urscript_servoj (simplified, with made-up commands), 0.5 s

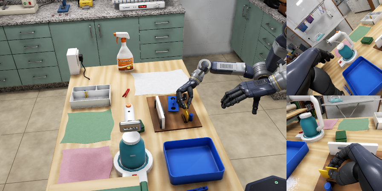R joints 66 25 -43 74 67 -60 -8, 547 -318 89, 22 68 -70, 97 -25 5, 0, tips 15 39 124, 23 52 125, 7 53 125, -10 41 57, -21 41 53. L joints 32 68 -68 113 38 -77 41, 515 31 322, 28 -12 -95, -86 42 -31, 96, tips 15 12 123, 21 -106 124, 4 -106 125, -13 -107 122, -28 -104 102. Torso joints 702. Base. Camera 1071 692 936, -24 -79 -57, -95 32 -4
right: servoj([1.1496, 0.4368, -0.7515, 1.2963, 1.1737, -1.0513, -0.1435])
right: rq_move(255)
right: set_thumb([0.015, 0.039, 0.124])
right: set_index([0.023, 0.052, 0.125])
right: set_middle([0.007, 0.053, 0.125])
right: set_ring([-0.010, 0.041, 0.057])
right: set_little([-0.021, 0.041, 0.053])
left: servoj([0.5658, 1.1784, -1.1850, 1.9702, 0.6548, -1.3500, 0.7077])
left: rq_move(0)
left: set_thumb([0.015, 0.012, 0.123])
left: set_index([0.021, -0.106, 0.124])
left: set_middle([0.004, -0.106, 0.125])
left: set_ring([-0.013, -0.107, 0.122])
left: set_little([-0.028, -0.104, 0.102])
set_torso([0.702])
set_base([0.000, 0.000, 0.0000])

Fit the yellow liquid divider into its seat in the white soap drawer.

right: servoj([1.0856, 0.6233, -0.6988, 1.2892, 1.1192, -1.0573, 0.1152])
right: set_thumb([0.017, 0.058, 0.116])
right: set_index([0.022, 0.045, 0.122])
right: set_middle([0.006, 0.043, 0.119])
right: set_ring([-0.010, 0.042, 0.056])
right: set_little([-0.021, 0.042, 0.051])
left: servoj([0.5651, 1.1800, -1.1834, 1.9693, 0.6566, -1.3507, 0.7074])
